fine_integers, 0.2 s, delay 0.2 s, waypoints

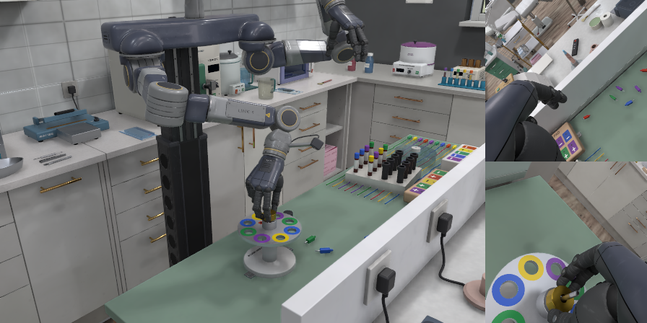R 539 -115 149, 1 -1 -100, 40 -92 1, 25, tips 17 25 124, 22 66 125, 4 64 125, -10 43 56, -22 42 51. L 417 265 484, 0 0 -100, -100 0 0, 96, tips 15 12 123, 23 -106 124, 6 -106 125, -10 -40 67, -21 -39 60. Base. Camera 1278 -728 677, -75 54 -38, 59 80 -2
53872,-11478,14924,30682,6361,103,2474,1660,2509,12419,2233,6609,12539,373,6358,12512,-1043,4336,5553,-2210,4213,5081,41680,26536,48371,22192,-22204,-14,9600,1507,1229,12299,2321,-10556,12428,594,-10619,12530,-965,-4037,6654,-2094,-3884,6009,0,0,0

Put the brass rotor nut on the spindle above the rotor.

53856,-11362,14780,30900,5697,10,4106,1589,1537,12424,2254,7674,12536,472,7554,12496,-1043,4236,5753,-2210,4213,5281,41728,26514,48404,22202,-22210,-13,9600,1500,1199,12308,2261,-10566,12423,550,-10620,12530,-977,-3964,6625,-2141,-3902,6069,3,-1,3
